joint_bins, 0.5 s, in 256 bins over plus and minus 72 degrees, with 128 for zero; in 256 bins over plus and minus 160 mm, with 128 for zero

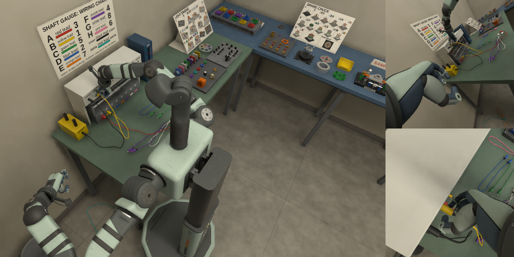R joints 122 5 25 62 31 -42 88, 669 -137 1076, 36 61 -70, -5 -74 -67, 14, tips 14 21 91, 14 58 91, 5 37 62, -8 34 55. L joints 148 101 49 117 59 -32 -98, 392 302 1100, 5 -41 -91, -67 67 -33, 14, tips 14 -21 90, 14 -58 92, 5 -37 62, -8 -34 56. Torso joints 808. Base. Camera -226 475 2106, 27 -56 -79, -85 -53 8

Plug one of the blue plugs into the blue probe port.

140 135 129 147 130 133 127 14 128 130 128 128 125 128 128 128 128 128 128 129 128 128 128 128 128 128 128 42 128 128 128 128 128 128 128 128 128 128 128 128 128 128 128 128
